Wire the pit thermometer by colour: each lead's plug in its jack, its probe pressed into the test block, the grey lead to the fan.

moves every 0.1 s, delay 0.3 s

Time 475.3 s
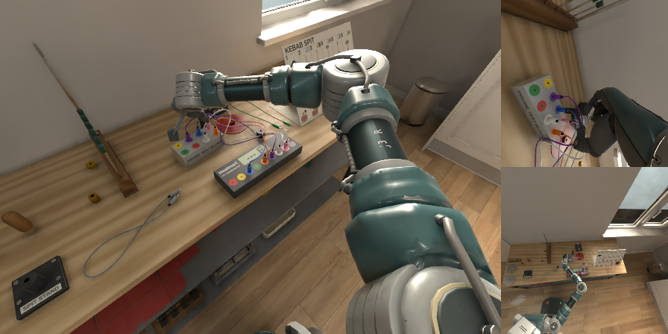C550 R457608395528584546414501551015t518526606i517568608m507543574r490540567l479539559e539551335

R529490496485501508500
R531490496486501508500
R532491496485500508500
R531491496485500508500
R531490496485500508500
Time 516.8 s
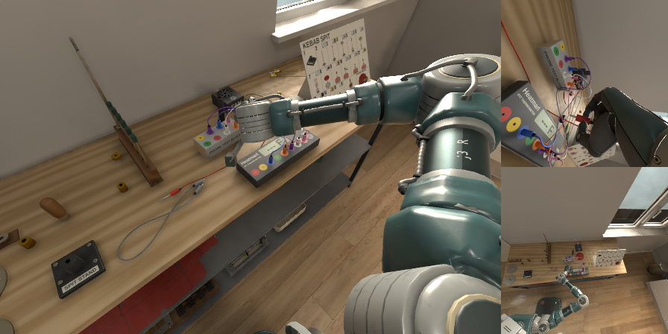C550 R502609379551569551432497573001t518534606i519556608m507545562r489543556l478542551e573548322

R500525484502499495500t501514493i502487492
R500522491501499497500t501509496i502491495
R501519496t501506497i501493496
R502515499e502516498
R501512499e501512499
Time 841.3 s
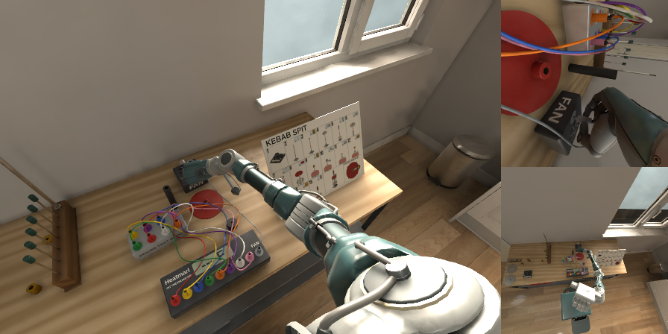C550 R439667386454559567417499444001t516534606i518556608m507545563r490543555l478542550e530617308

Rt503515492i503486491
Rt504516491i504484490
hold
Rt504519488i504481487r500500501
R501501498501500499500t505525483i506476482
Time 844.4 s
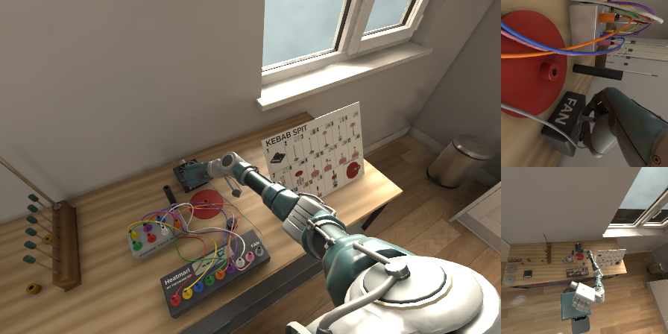C550 R440670386454558567417500444000t514537606i518558609m507545563r490543556l478542551e530618307

hold
R501499499500499499500t506523484i506475480m500500501r500500501l500500501
R499498501t504512493i503486490m500499505r500499504
R499496501t503498499i500501496m500498510r500498509l501498505
R500493500t502492502i499507498m500500508r500499506l501497508
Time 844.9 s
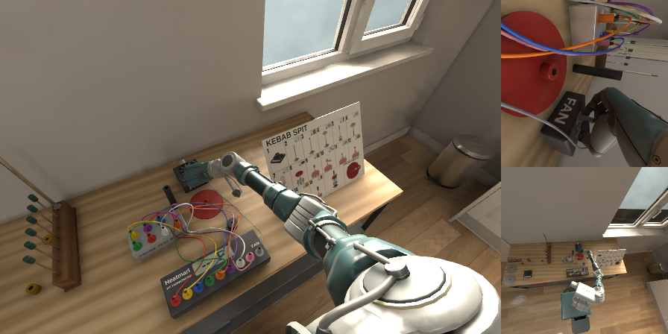C550 R440670386454558567417500444000t515537606i518558610m507545563r490543556l478542551e530618307

R501488499t502491503i499508499m500500506r500499503
R500485498t501492502i499507500r500500503
R500486497t500497499i499503500r500500502
R499488498t500500498i499500500m500500501r500500502
Ri500498500r500499501
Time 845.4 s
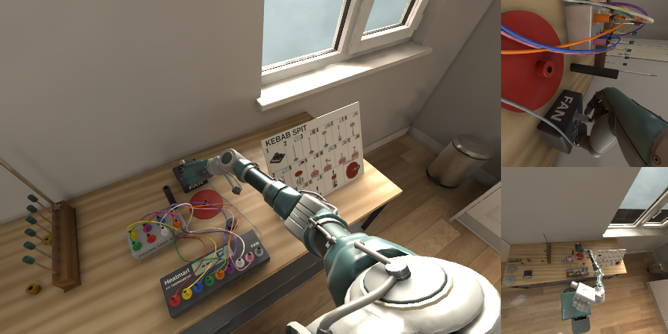C550 R440667387454559567418501443010t518529608i518565608m507544572r490541563l478539558e530617308

Rt500501500
R500499498i500499500
hold
hold
hold
Rt499502500i500497500
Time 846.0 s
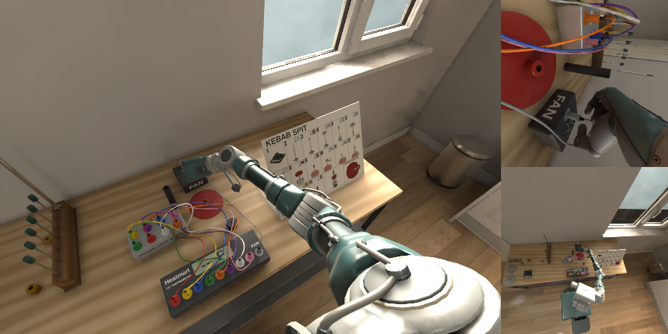C550 R440663386454559567418501443011t518529607i517565608m507544574r490540566l478539559e532617309

Rt500505500i501495500
hold
Ri500495500
Ri500495500
Rt500502499i501495500
Rt500502500i501495500
Rt500503500i501495500
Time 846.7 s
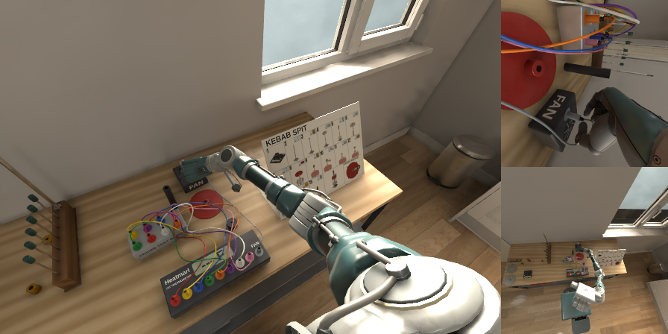C550 R440663386454559567418501443003t518533607i518559608m507544574r490540566l478539559e532617309

Rt500503500i500495500
Rt500503500i500501500
Rt500503500
Rt500503497i501494496
Rt501513491i503484490m500500498r500501498l501501498
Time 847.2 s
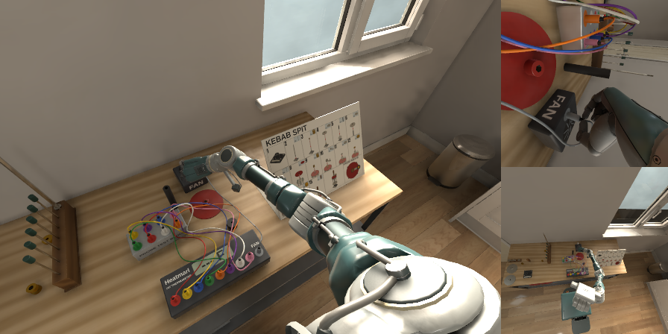C550 R440663386454559567418501443000t518536607i519553608m507544574r490540566l478539559e532617309

Rt503521484i505477483m500500497r500500497
Rt504525481i506477481m500500497l501501497
Rt505526480i506477481m500500497r500500497
R500501499m500500497r500500497l500500498
R500502500t505526479m500500497l500500498
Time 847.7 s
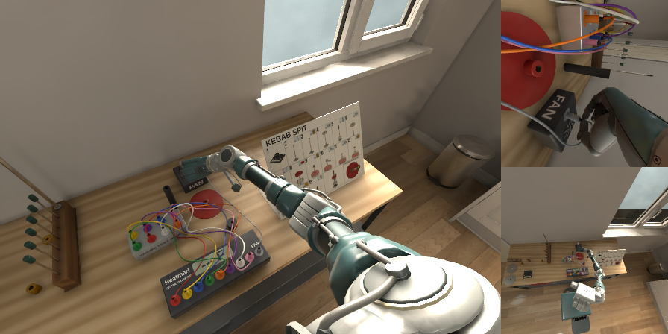C550 R440663386454559567418501443000t517537607i519552607m507544572r490541564l479539558e532617309

R500505500i506477480m500500497r500500497l500500498
R500508500
R500510500m500500497r500501497l500501498
R500511500
R500512499m500500497l500501498
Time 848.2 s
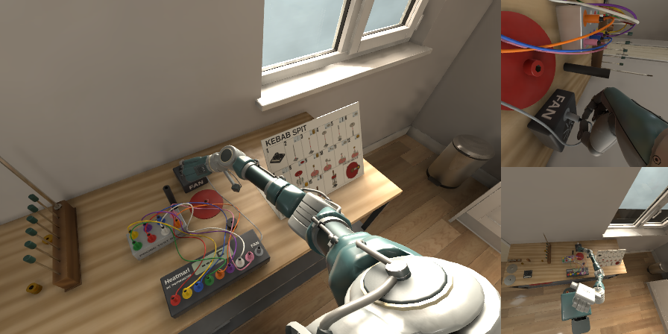C550 R439663387454558567418500443000t517537607i519552608m507544567r490540560l479540554e532617309

R501512499i506476479m500501498r499501498
hold
hold
R501506499t502514491i503486491
R500500498t500499500i500499500m500499500r501500501
R500499498i500501500
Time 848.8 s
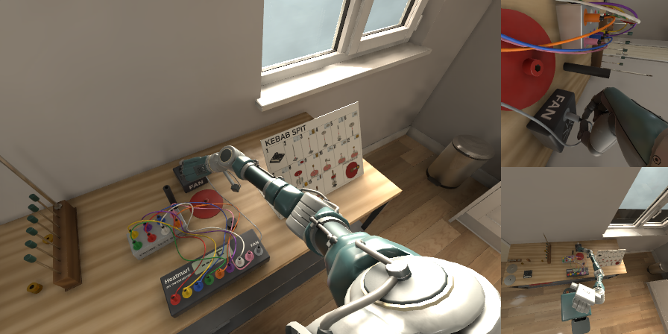C549 R439663388454558567418500443000t517537607i519552608m507545563r490542556l478541551e530617310

Rt500498500i500502500
Rt500497500i500503500
Rt500496500i499503500
R500496498t500493500i498509500m500500504r500499502l500500502
R500493498t500489500i498513500m500500506r499499504l500499503
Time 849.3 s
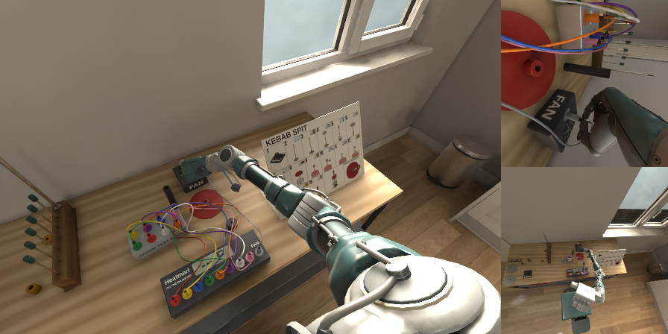C550 R439663386454559567418501443000t517536607i519553608m507544563r491542557l478541551e532617309

R500488497t500493500m499501507l501497504
R501484496m499500506l501498505
R503478494m500499505r500501504e515493505
R504473491499500499500
R507467487498500498500m500500502l500500502
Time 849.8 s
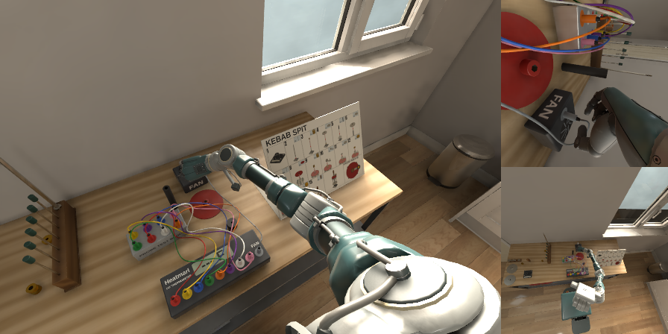C550 R439660386454559567418501443015t517525607i517567608m506544570r490540561l479539555e535616309

R508464482497500498500r500500502
R511461478496500498500
R513460474495500497500r500499501
R516460470494500496500r500499501
R518461466493500495500
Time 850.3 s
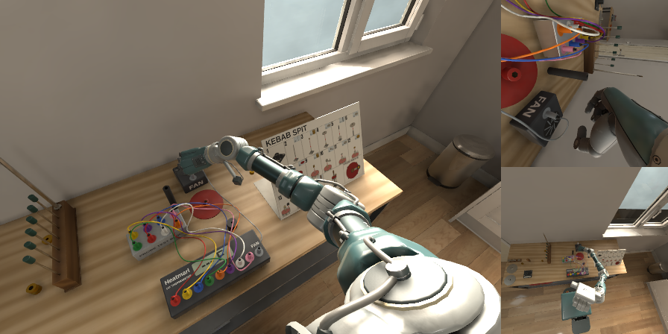C550 R443645380456562565418501443015t517526607i517568608m506544574r490541565l479539559e547611311

R520462463492500494500
R520463461492500494500
R521465460492500494500
R521468458492500495500
R522470457492500495500
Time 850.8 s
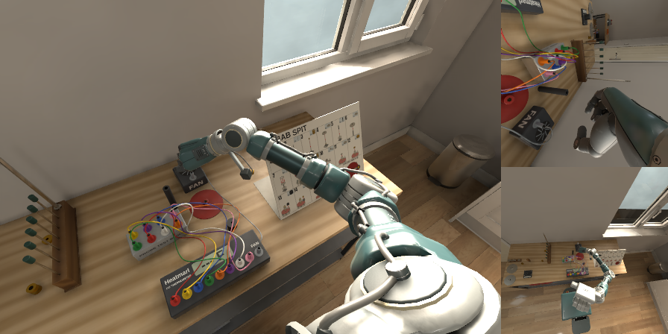C550 R451628366460571559418501443015t517526607i517568608m506544574r490540566l479539559e558605313

R523473457492500495500
R521477460492500495500
R519481464493500495500
R515485470494500496500
R512489476495500497500
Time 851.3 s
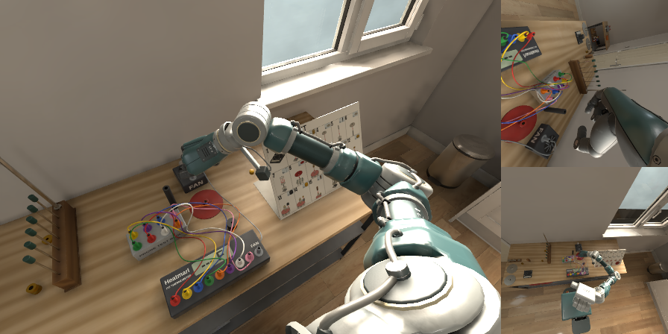C550 R462613345467581549418501443015t517526607i517568608m506544574r490540566l479539559e570596313

R508493482496500498500
R506495488
R502497493499500499500
R500499497
hold
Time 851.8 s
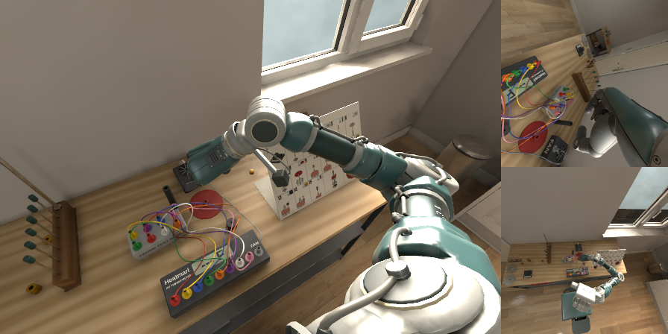C550 R469607331472587541418501443015t517526607i517568608m506544574r490540566l479539559e576590312

hold
hold
hold
hold
hold
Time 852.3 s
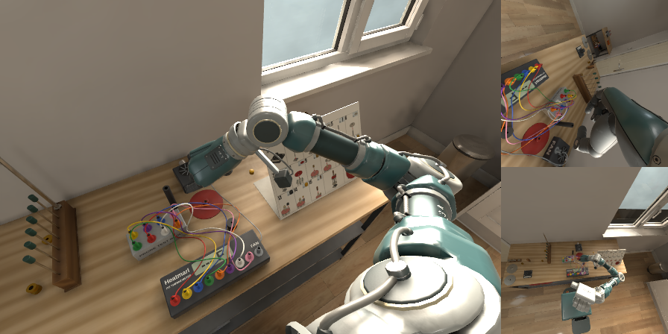C550 R470606330473588540418501443015t517526607i517568608m506544574r490540566l479539559e576589312

hold
hold
hold
hold
hold
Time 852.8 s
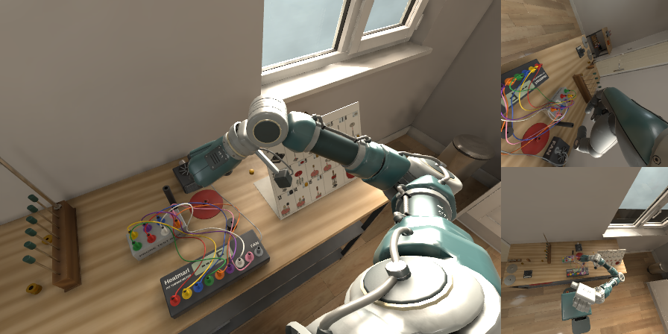C550 R470606330473588540418501443015t517526607i517568608m506544574r490540566l479539559e576589312

hold
